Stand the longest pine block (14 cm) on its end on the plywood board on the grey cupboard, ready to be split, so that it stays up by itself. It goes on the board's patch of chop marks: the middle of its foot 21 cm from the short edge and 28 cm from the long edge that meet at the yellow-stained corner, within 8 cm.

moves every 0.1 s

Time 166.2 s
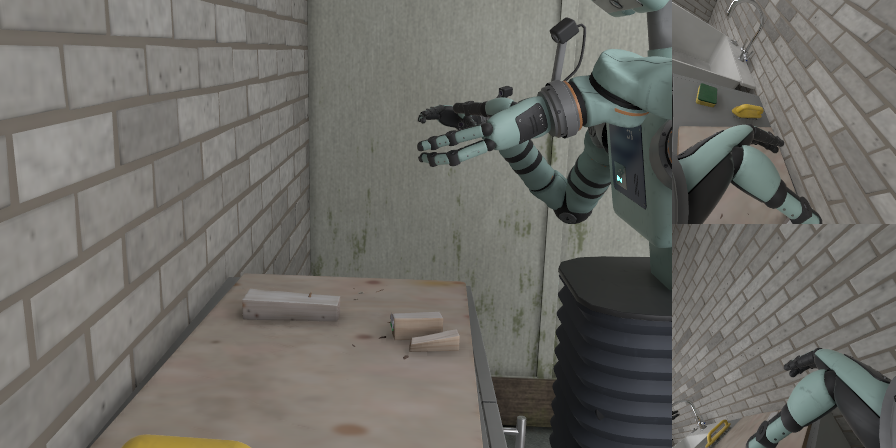C513 R555533600482511402404477516080t513490603i518589604m503590605e637585655 L533522460419510558549459576081t513510603i518411604m503411605e637512407

R501499500 L501498500
R496501492504498503500t500505501i500495501m500495500
R489504480510495506500
R484507472514493508500i500495501m500495500 L501499500
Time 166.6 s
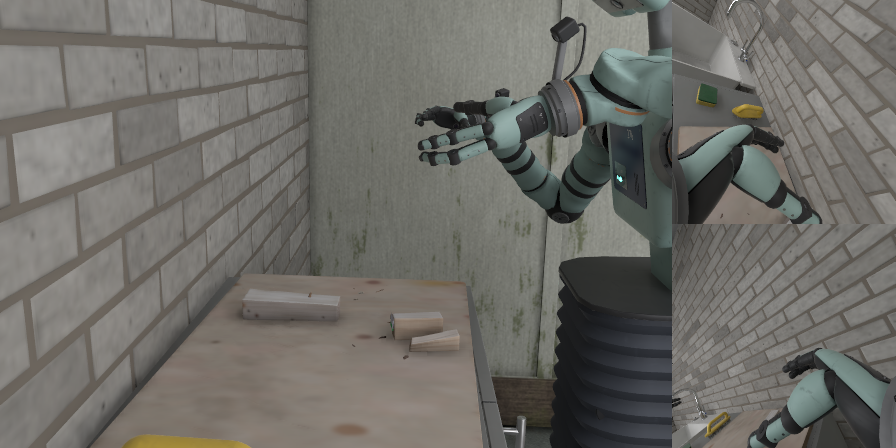C513 R552535594486519403405470508078t513494604i518584605m503585605e632585654 L533521460419510558549458576081t513510603i518411604m503411605e636512407

R482508470515493509500t500505500i500496500m500495500e464498495
R482507469515493510500t500505501i500497501m500499500e463498493
R483507470515493510500t500516501i500491501m500495500e463495493
R483508470515492510500t500504501i500498500m500498500e464494492
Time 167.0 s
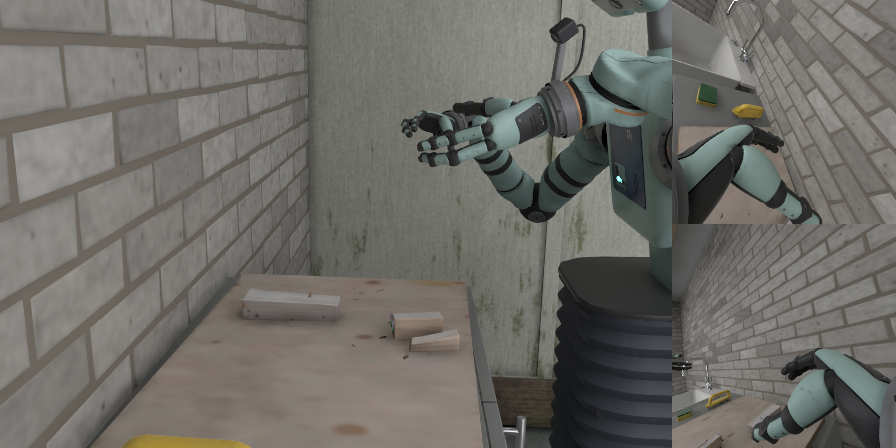C513 R545539582491537407410458492068t513500605i518580606m503582605e616584652 L533522460419510558549458576081t513510603i518411604m503411605e637512407

R483508470515492509500t500512500i500493500m500495500e464493490
R483508470515493509500t500493499i500504499m500501500
R483508470515493510500m500501500
R483508470515493510500
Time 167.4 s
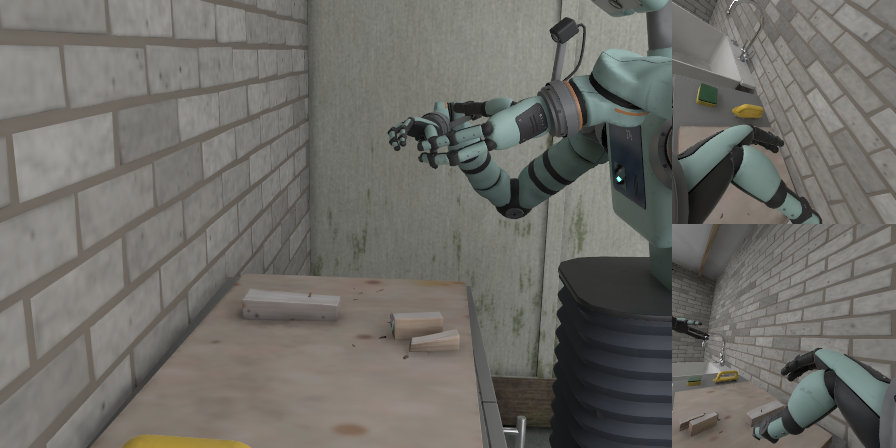C513 R536545567496558418420449468067t513501605i518580606m503581605e601580647 L533522460419510558549458576081t513510603i518411604m503411605e637512407

R483508470515493510500
R483508470515493510500e468490481
R483509470515493509500e469489478
R483509470515493509500e471488478
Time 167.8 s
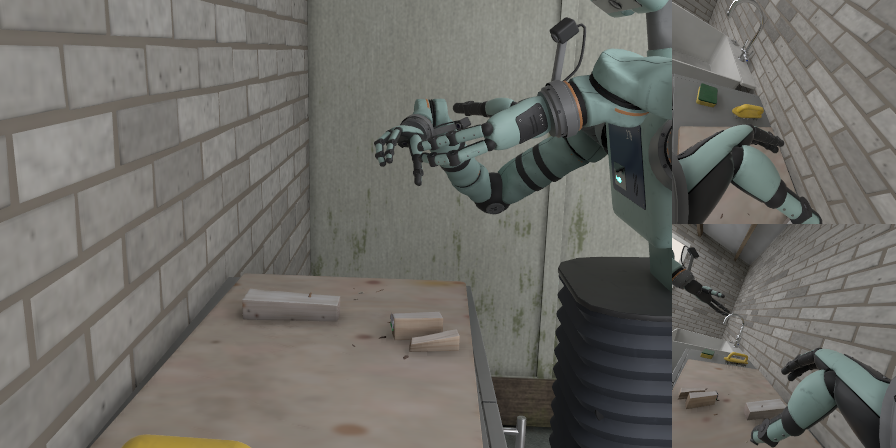C513 R528550554495574433432448448069t513498605i518580605m503581605e587576639 L533522460419510558549458576081t513510603i518411604m503411605e637512408

R483509470515493510500
R484509470515493510500
R483510470515493510500
R483510470515493510500
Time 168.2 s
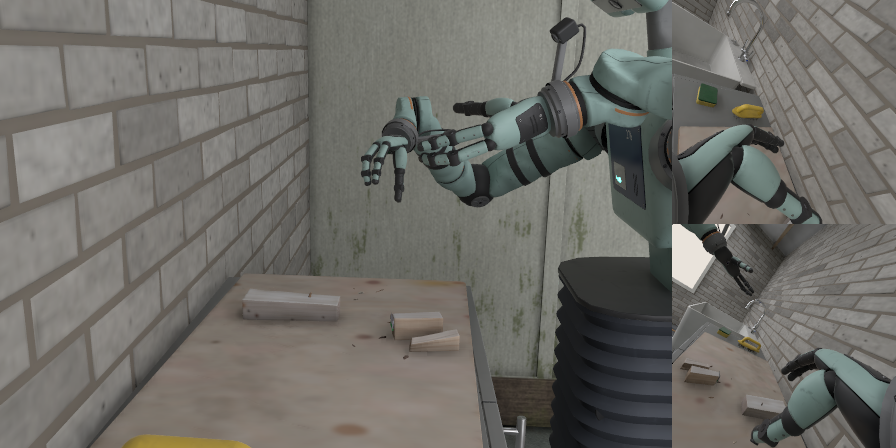C513 R521555543491585448445452432070t513498605i518580605m503581605e576569629 L533522459419510558549458576081t513510603i518411604m503411605e637512408

R483510471515493510500
R484511471515493510500
R484512471514493510500
R483513472514493510500e486488466
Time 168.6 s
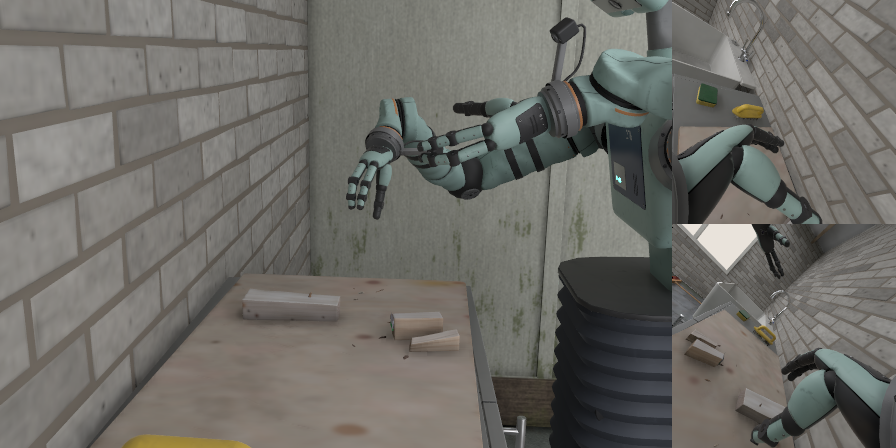C513 R512562528482593468461463415070t513498605i518580605m503581605e567563617 L533522459419510558549458576081t513510603i518411604m503411605e637512407

R483513472515493510500
R483514472515493510500
R483515473515493510500
R483516474515492510500e491478469
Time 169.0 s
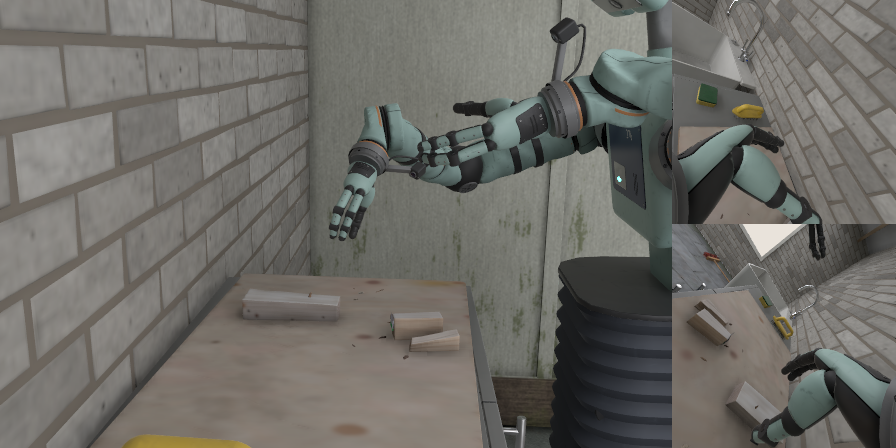C513 R504569517471595487476480405070t513498605i518580605m503581605e563556601 L533522459419510558549458576081t513510603i518411604m503411605e637512408

R483517476515492510500e493477468
R482520480514493510500
R483523484514493510500
R489518491511495508500
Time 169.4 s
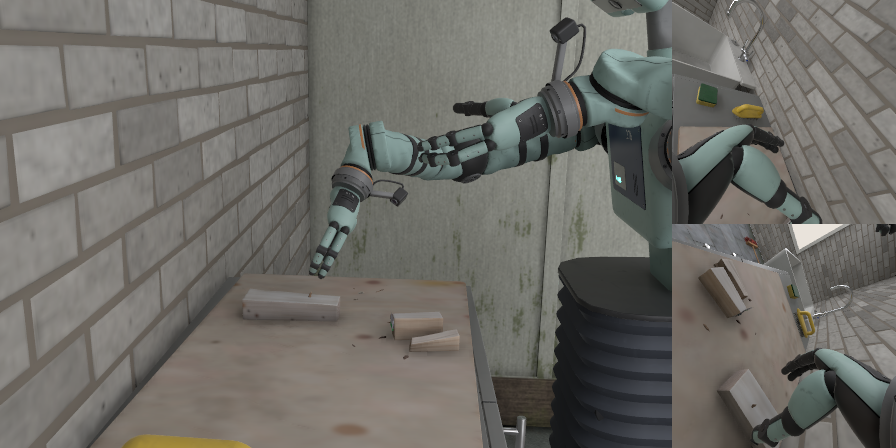C513 R496579509459591503489498401070t513498605i518580605m503581605e561548587 L533522459419510558549458576081t513510603i518411604m503411605e637512408

R496507497
R500500500
R502498501500500501500
hold
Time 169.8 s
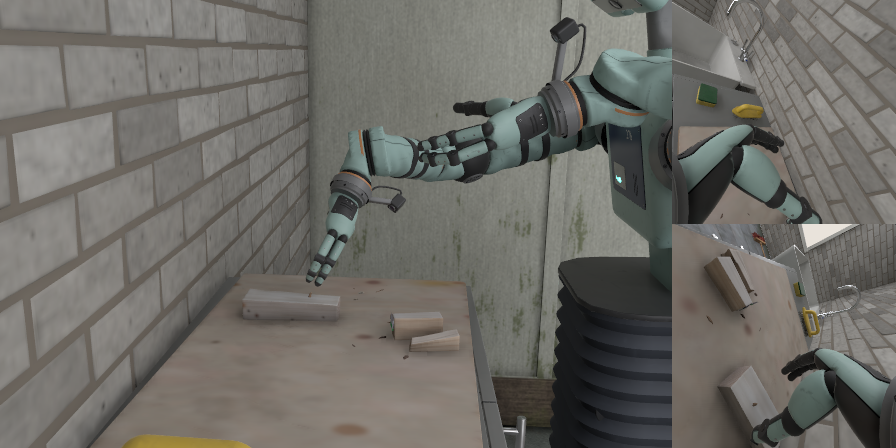C513 R495580508456590505489500401070t513498605i518580605m503581605e562548584 L533522460419510558549458576081t513510603i518411604m503411605e637512408

R501499501
R497507501
R492518502
R490523503
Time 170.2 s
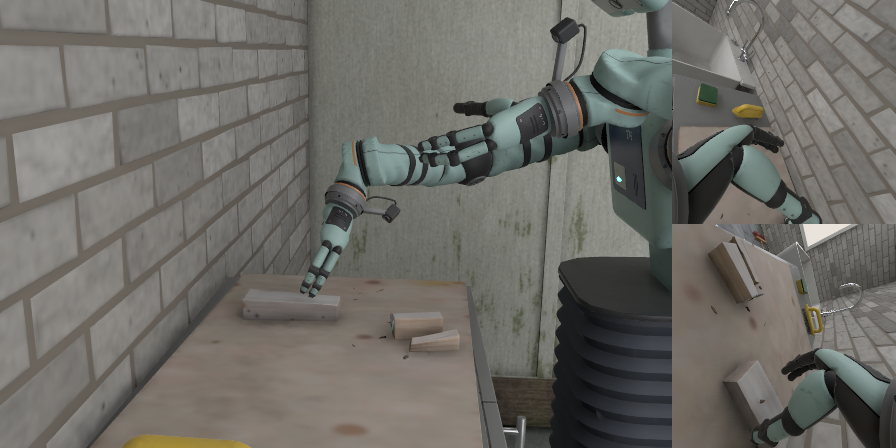C513 R492585509457590505490500401070t513498605i518580605m503581605e562549582 L533522459419510558549458576081t513510603i518411604m503411605e637512408

R491523503
R493518502e504498489
R495513502e502495490
R497506502
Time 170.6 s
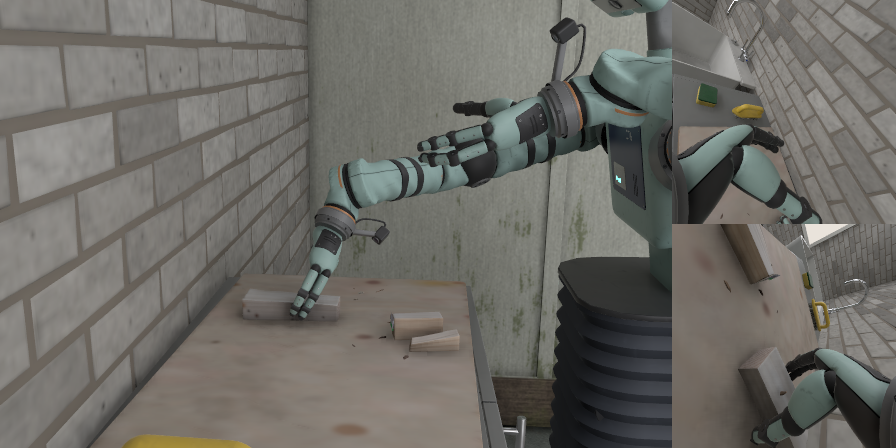C513 R489593509457590505489500401070t513498605i518580605m503581605e563549578 L533522459419510558549458576081t513510603i518411604m503411605e637512408

R500501501
hold
hold
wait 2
R503497502
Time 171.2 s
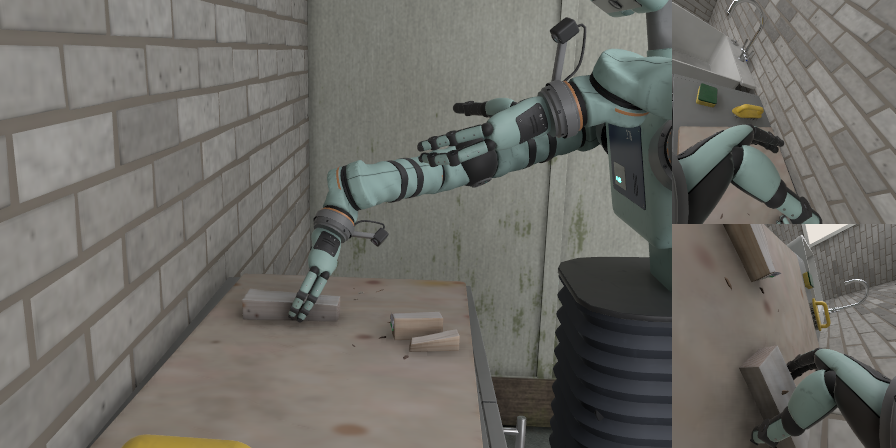C513 R488594509456590505489500401070t513498605i518580605m503581605e564549577 L533522459419510558549458576081t513510603i518411604m503411605e637512408

R504496503
hold
R502498501499500500500
hold
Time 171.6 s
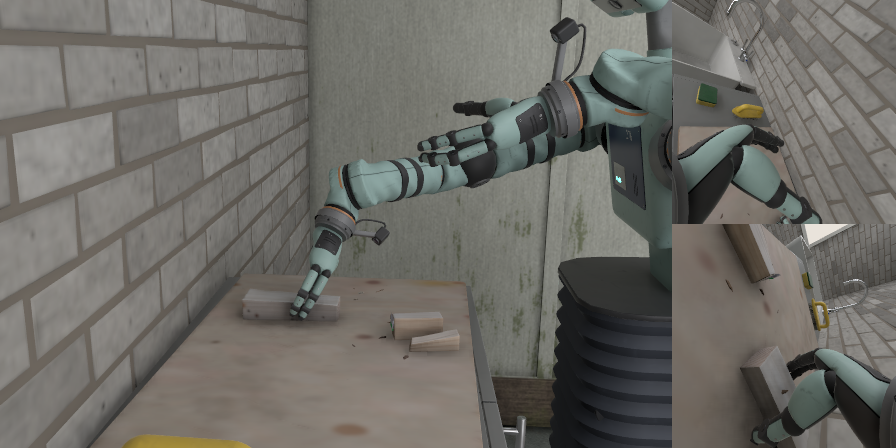C513 R489593509456590504489500401070t513498605i518580605m503581605e563549578 L533522459419510558549458576081t513510603i518411604m503411605e637512408

hold
Rt500503500i500497500m500497500
Rt500509500i500491500m500491500
Rt500511500i500488500m500488500
Rt500511500i500489500m500488500
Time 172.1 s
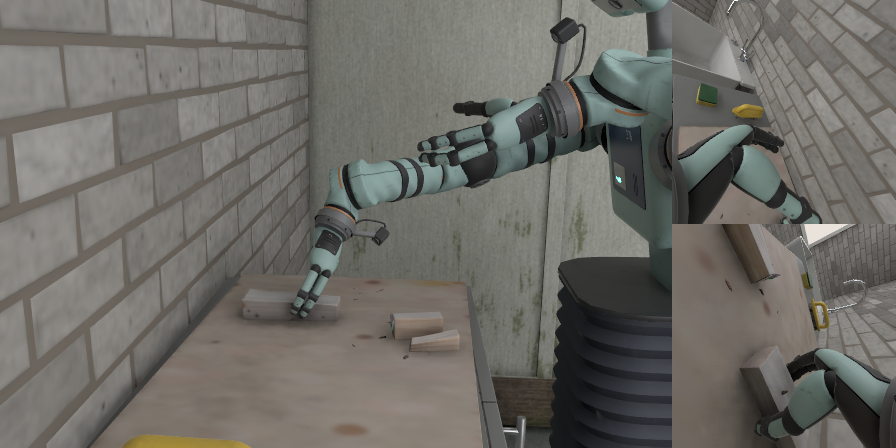C513 R489593509456590504489500401052t513507605i518571605m504572605e563549578 L533522459419510558549458576081t513510603i518411604m503411605e637512408

Rt500511500i500489500m500488500
Rt500501500i500499500m500499500
Rt501510499i500495499m500499499
Rt502523496i500488498m500496498
R502496502500501500500t502529493i499483497m500492498
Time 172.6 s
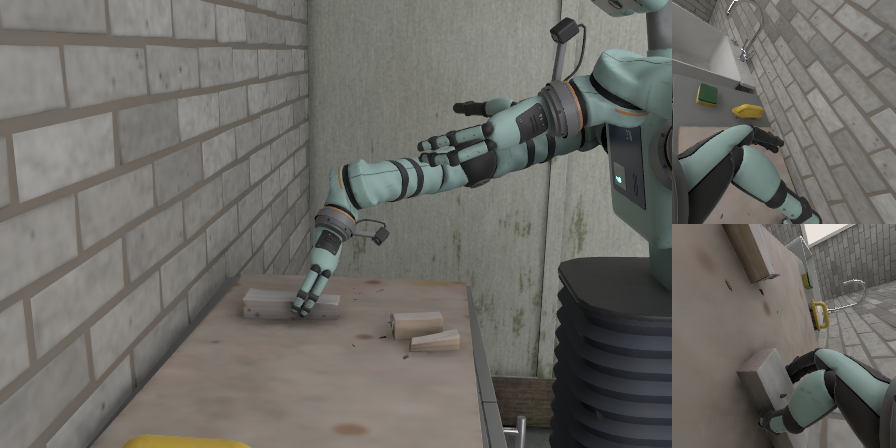C513 R489593509456590504489500401041t513513605i518566605m503568605e563549578 L533522459419510558549458576081t513510603i518411604m503411605e637512408

R502489502498502499500t502526493i499483496m500491498
R501481501495504498500t502530491i499477494m500486497
R501479502491508496500
R501480502488511494500
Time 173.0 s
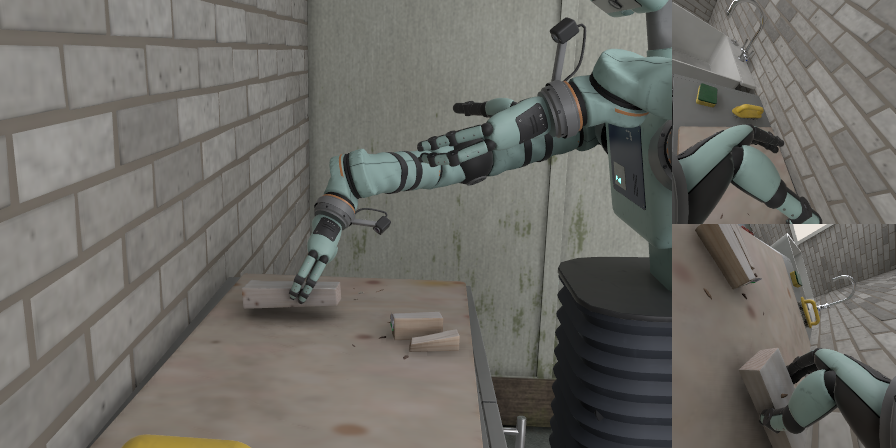C513 R489588509460592501482493402040t513513605i517565605m503566605e562548582 L533522459419510558549458576081t513510603i518411604m503411605e637512408

R500482502487512493500
R500484502487511493500t501530491i500479495
R500486502487511494500t501529492i500481496m501489498
R499486502487512494500t501528492
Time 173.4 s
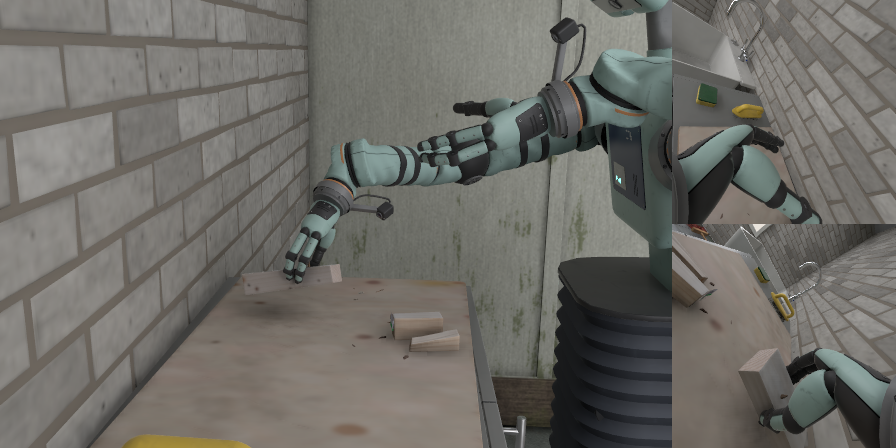C513 R488581509469594489464478410040t513513605i518565605m503566605e562549586 L533522459419510558549458576081t513510603i518411604m503411605e637512408

R499487502488512494500t501527493i499482496
R499488502488511494500t501526493i499483496m500490497
R499488501487511494500t501525494i499484497
R498489501487511493500t500524495m500491498
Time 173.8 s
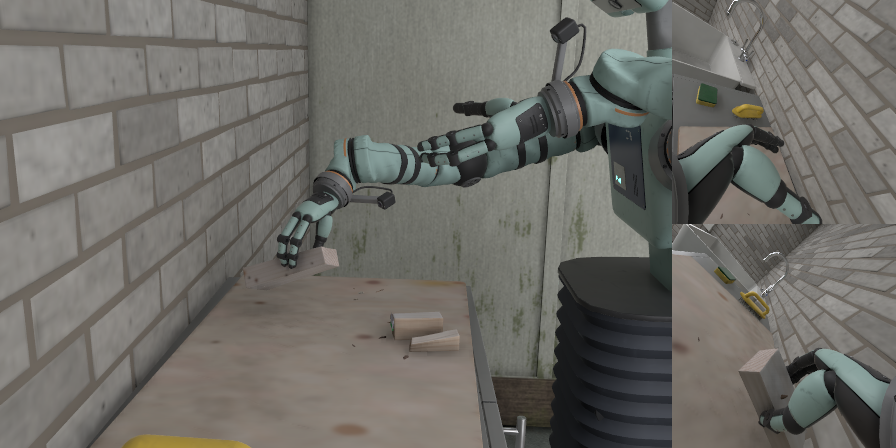C513 R487577509475594478448468421040t513513605i517565605m504566605e562551589 L533522459419510558549458576081t513510603i518411604m503411605e637512407

R498489502487511493500i500485497
R498490502488512494500
R498490501487512494500
R498491501487512494500
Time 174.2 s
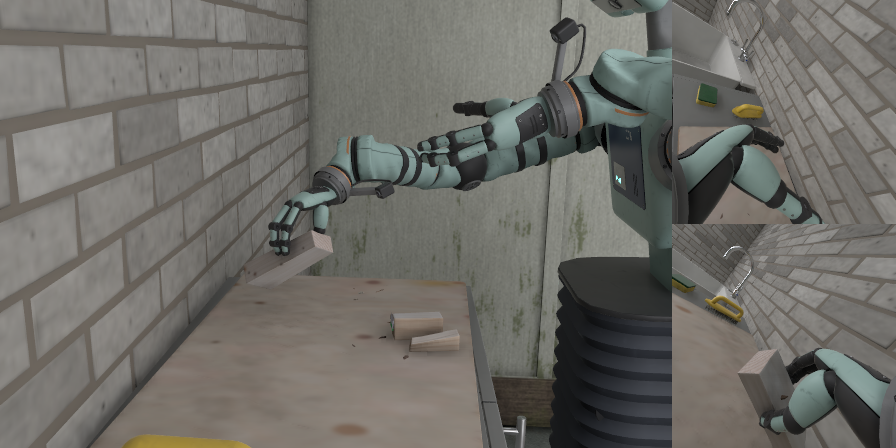C513 R486573509480591464431461439040t512512605i518564605m503566605e562553591 L533522459419510558549458576081t513510603i518411604m503411605e637512407

R499492501488511494500t502525494i499485497
R499492502488511494500t502526493i499484496m500490497
R498493502487512494500
R498494501487512494500t503530492i500481496m500489497
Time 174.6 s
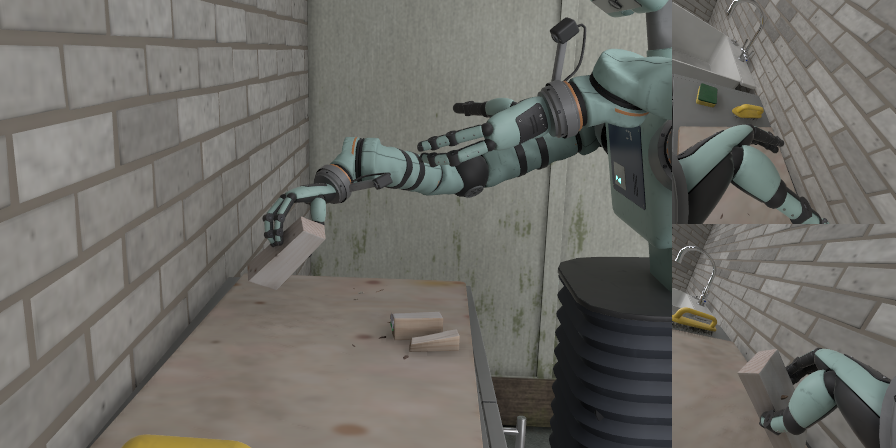C513 R484570509481584449417459463040t512512604i517564605m503566605e563557591 L533522459419510558549458576081t513510603i518411604m503411605e637512407

R499494501488511494500t503531491i500481495
R499494501488511494500m501489497
R499496501487512493500
R499497501487512493500t503529492i499482496
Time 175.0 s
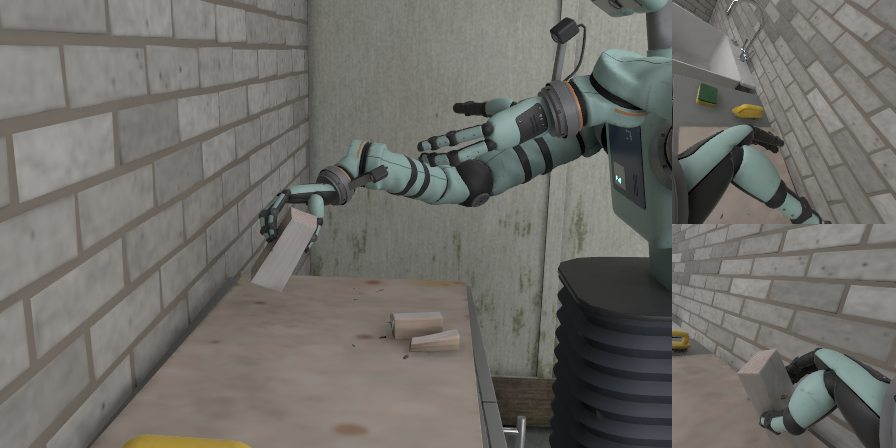C513 R483568509480576439409462483040t512512604i518564605m504566605e566562589 L533522459419510558549458576081t513510603i518411604m503411605e637512407

R499498501487512494500t503528493i499483496m500490498
R499498501488512494500t503527494i499484497
R499499501488512494500t502526494m500491498e505506493
R500500500487511494500t502525494i500485497e502503498
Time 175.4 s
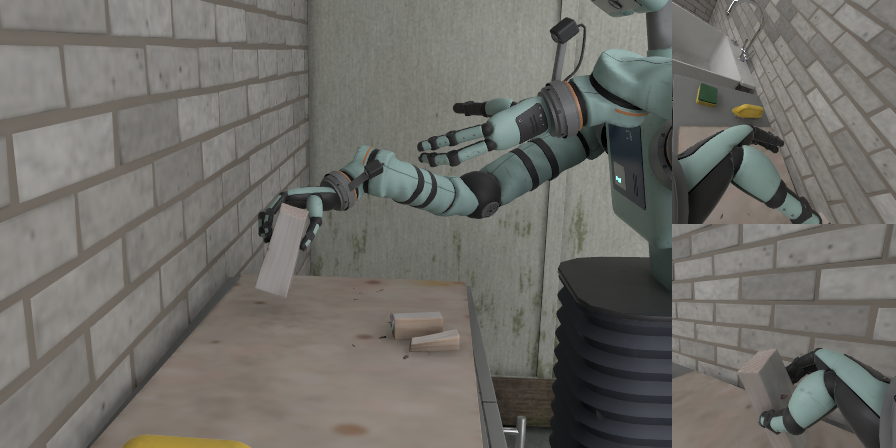C513 R482568508474565428404473510040t513512605i517564605m503566605e569566586 L533522459419510558549458576081t513510603i518411604m503411605e637512408

R500501501487511494500t502524495e501502500
R500503502488512494500t502523495i500486497e501502499
R501504501488512494500m500491498e502502498
R502504500487512493500e502501497
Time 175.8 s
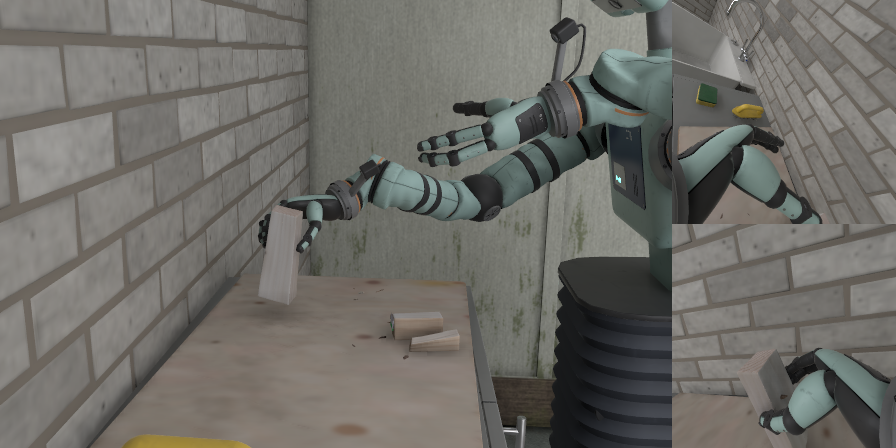C513 R481569508468555423405484528040t513512605i518564605m504566605e569568586 L533522459419510558549458576081t513510603i518411604m503411605e637512408

R502505501487511493500e501501497
R501506501489510494500t502525494i499484497e501501498
R501503501494506497500e500500498
R501499501498502499500
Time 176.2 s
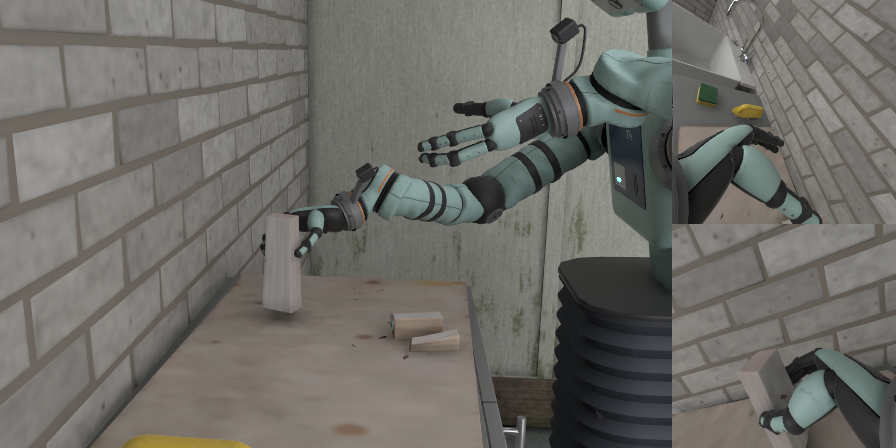C513 R481572508460544420410499544040t513512604i518564606m503566605e570568585 L533522459419510558549458576081t513510603i518411604m503411605e637512408

hold
R502498501
R502499501
R502504501500500499500
R501508501500500498500e498497501
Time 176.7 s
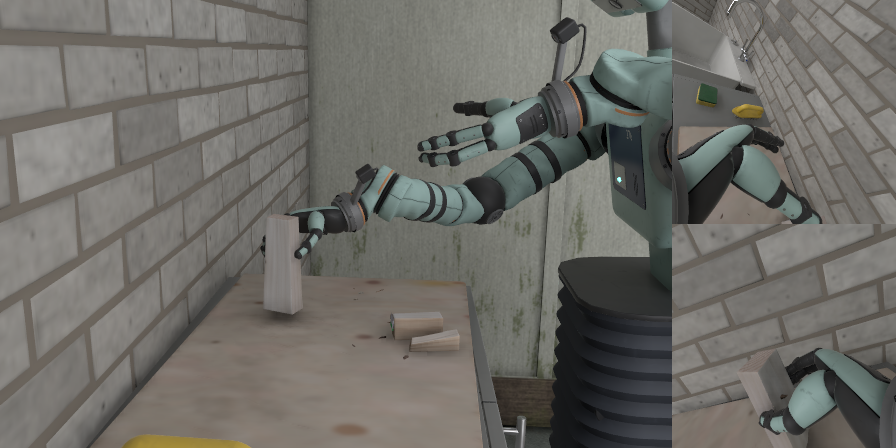C513 R481572508460544420410500545040t513512604i517564606m503566605e570569585 L533522459419510558549458576081t513510603i518411604m503411605e637512408

R501508501e496495503
R501505501e497496503
hold
R502499501
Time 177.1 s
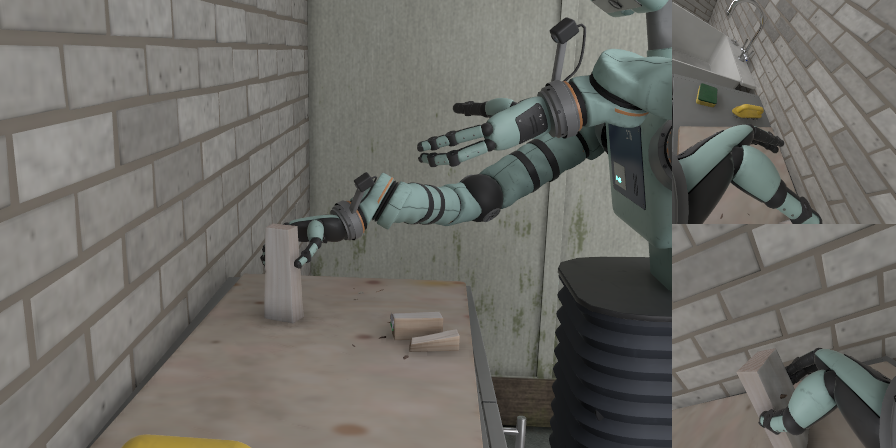C513 R481576508461545420410501545040t513512604i517564606m503566605e569568587 L533522459419510558549458576081t513510603i518411604m503411605e637512408

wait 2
R501499501t501517497i500489498m500494499
Rt500505500i500497500m500498500
Rt500499500i500501500m500501500
Rt500499500i500501500m500501500
Rt500499500i500502500m500502500
Rt500498500i500502500m500503500
Rt499494500i500507500m500506500
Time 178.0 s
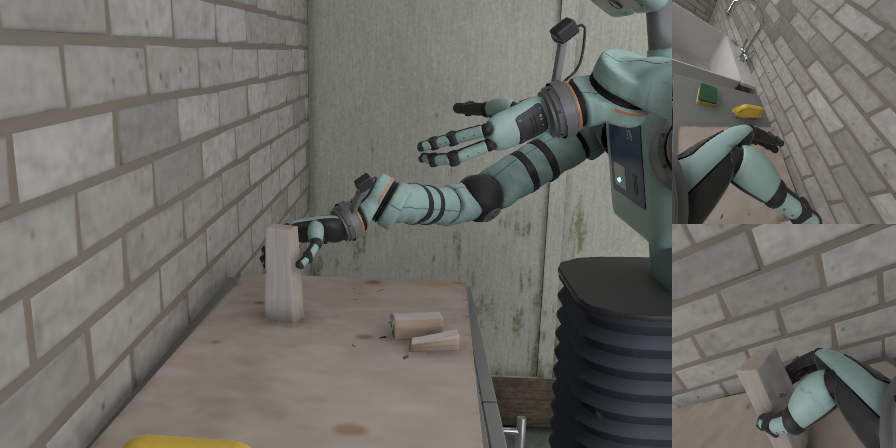C513 R481576508461545420410501545047t513509605i518567606m503569606e569568587 L533522459419510558549458576081t513510603i518411604m503411605e637512408

Rt499490500i500511500m500511500
Rt500489500i500512500m500511500
Rt500493500m500507500
hold
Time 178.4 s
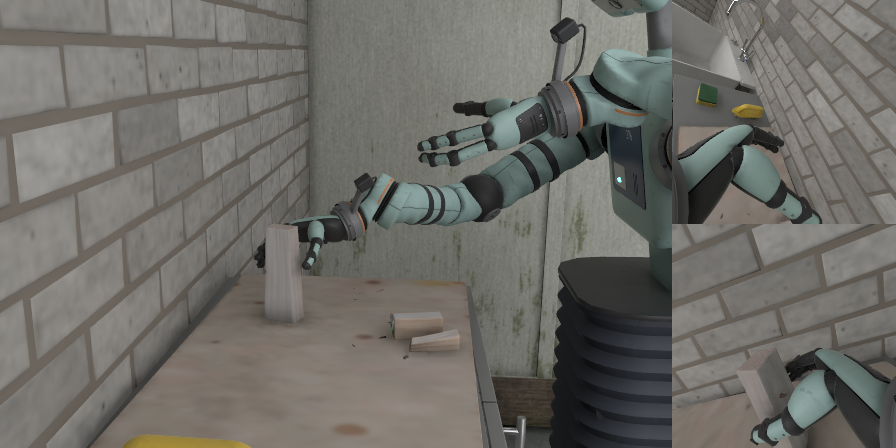C513 R481576508461545420410501544069t513498605i518580606m503580606e569568587 L533522459419510558549458576081t513510603i518411604m503411605e637512408

hold
R503497504
R508493513t500501500
R513489523
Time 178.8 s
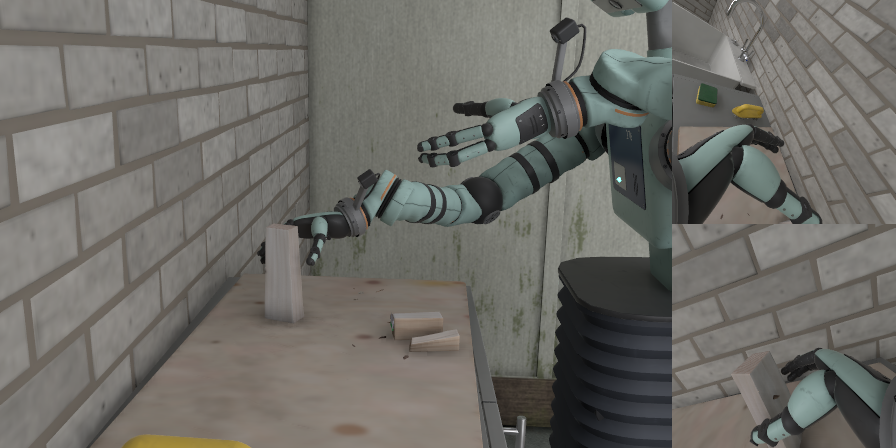C513 R483575511461545420411501545069t513498605i518580606m503580606e570569589 L533522459419510558549458576081t513510603i518411604m503411605e637512408

R518484531e504510532
R521480535500500500500e501503541
R524477535
R524476534
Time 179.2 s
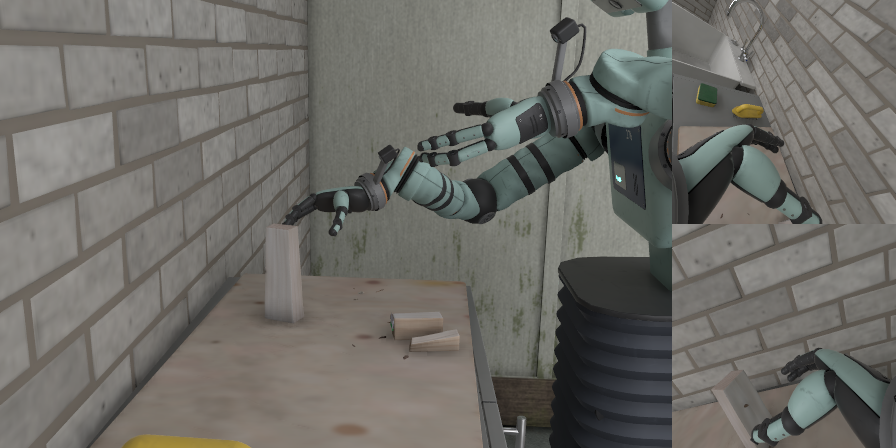C513 R492566526460545420411501545069t513499605i518580606m503580606e572573605 L533522460419510558549458576081t513510603i518411604m503411605e637512408

R524473532
R523475527
R515484516
hold
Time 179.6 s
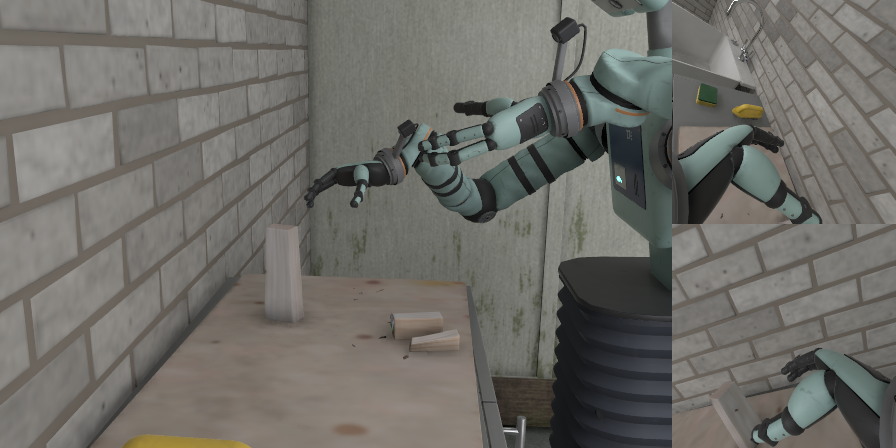C513 R499558535460545420411501545069t513499605i518580606m503580606e574575614 L533522460419510558549458576081t513510603i518411604m503411605e637512407

hold
hold
hold
hold
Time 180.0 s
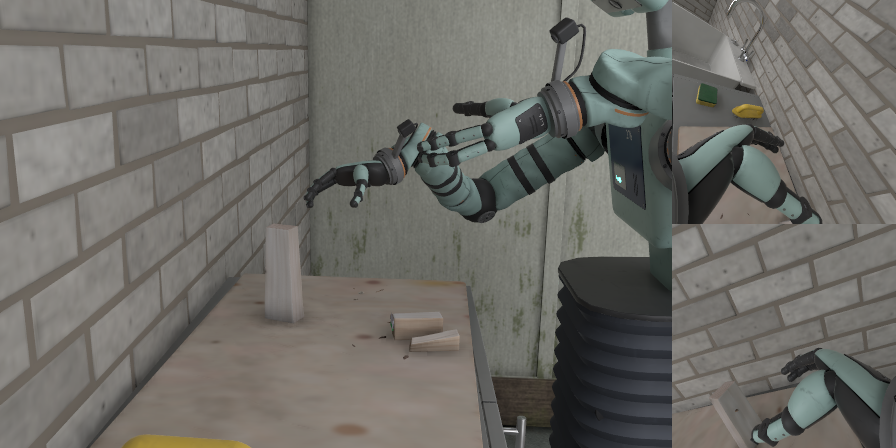C513 R499559535461545420411501545069t513499605i518580606m503580606e574575614 L533522459419510558549458576081t513510603i518411604m503411605e637512408

hold
hold
hold
hold
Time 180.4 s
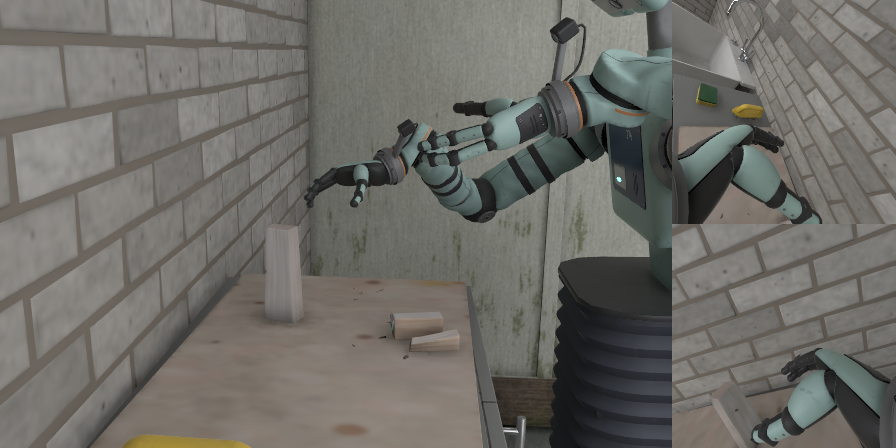C513 R499558535461545420411501545069t513499605i518580606m503580606e574575614 L533522459419510558549458576081t513510603i518411604m503411605e637512408

R501498501
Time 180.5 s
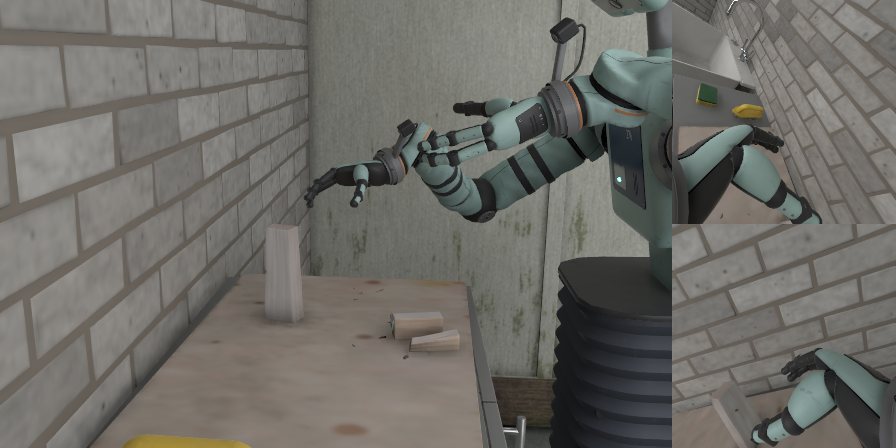C513 R499558535461545420411501545069t513499605i518580606m503580606e574575614 L533522459419510558549458576081t513510603i518411604m503411605e637512408

done
